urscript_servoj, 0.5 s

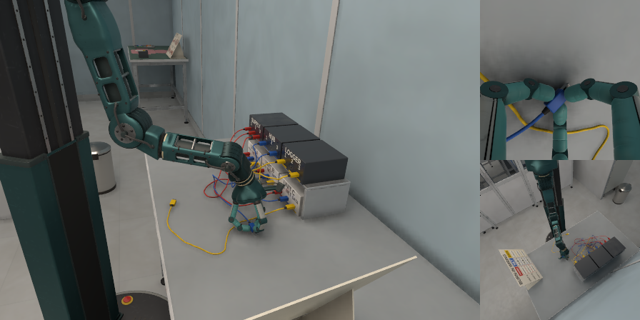R joints -11 5 77 23 -56 103, 472 66 7, 23 -25 -94, -32 -93 17, 16, tips 0 -17 135, 13 8 135, -14 8 135. Torso joints 827. Base. Camera 590 -701 596, -19 88 -42, 97 23 3
servoj([-0.1839, 0.0944, 1.3427, 0.4069, -0.9842, 1.7990])
rq_move(228)
set_thumb([0.000, -0.017, 0.135])
set_index([0.013, 0.008, 0.135])
set_middle([-0.014, 0.008, 0.135])
set_torso([0.827])
set_base([0.000, 0.000, 0.0000])

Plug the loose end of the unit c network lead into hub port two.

servoj([-0.1579, 0.1235, 1.3194, 0.4531, -1.0223, 1.7999])
rq_move(217)
set_thumb([0.000, -0.019, 0.135])
set_index([0.018, 0.010, 0.136])
set_middle([-0.016, 0.009, 0.136])
